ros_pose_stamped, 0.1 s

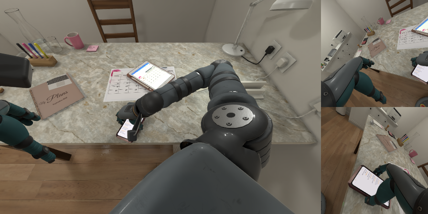R 343 -115 56, 0 0 -100, 91 41 0, 76, tips 16 3 125, 24 94 126, 6 94 125, -10 42 57, -22 41 51. L 342 70 283, 0 0 -100, -100 0 0, 96, tips 15 12 123, 21 -106 124, 4 -106 125, -13 -107 122, -28 -104 102. Camera 104 -51 520, 39 -39 -83, -71 -70 0
right_pose: {position: {x: 0.3431, y: -0.1146, z: 0.0564}, orientation: {x: 0.541, y: 0.841, z: -0.001, w: 0.000}}
right_gripper: {position: 0.0759}
right_thumb: {thumb_x: 0.0156, thumb_y: 0.0027, thumb_z: 0.1248}
right_index: {index_x: 0.0237, index_y: 0.0936, index_z: 0.1262}
right_middle: {middle_x: 0.0063, middle_y: 0.0935, middle_z: 0.1254}
right_ring: {ring_x: -0.0097, ring_y: 0.0416, ring_z: 0.0567}
right_little: {little_x: -0.0218, little_y: 0.0411, little_z: 0.0514}
left_pose: {position: {x: 0.3425, y: 0.0700, z: 0.2829}, orientation: {x: 0.708, y: -0.707, z: -0.001, w: 0.001}}
left_gripper: {position: 0.0960}
left_thumb: {thumb_x: 0.0150, thumb_y: 0.0120, thumb_z: 0.1231}
left_index: {index_x: 0.0211, index_y: -0.1057, index_z: 0.1242}
left_middle: {middle_x: 0.0040, middle_y: -0.1062, middle_z: 0.1253}
left_ring: {ring_x: -0.0126, ring_y: -0.1069, ring_z: 0.1215}
left_little: {little_x: -0.0281, little_y: -0.1044, little_z: 0.1022}

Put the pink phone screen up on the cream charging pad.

right_pose: {position: {x: 0.3458, y: -0.1286, z: 0.0615}, orientation: {x: 0.546, y: 0.838, z: -0.001, w: -0.001}}
right_gripper: {position: 0.0613}
right_thumb: {thumb_x: 0.0162, thumb_y: 0.0209, thumb_z: 0.1252}
right_index: {index_x: 0.0227, index_y: 0.0860, index_z: 0.1269}
right_middle: {middle_x: 0.0061, middle_y: 0.0832, middle_z: 0.1244}
right_ring: {ring_x: -0.0102, ring_y: 0.0421, ring_z: 0.0562}
right_little: {little_x: -0.0216, little_y: 0.0415, little_z: 0.0509}
left_pose: {position: {x: 0.3426, y: 0.0705, z: 0.2828}, orientation: {x: 0.708, y: -0.707, z: -0.001, w: 0.001}}
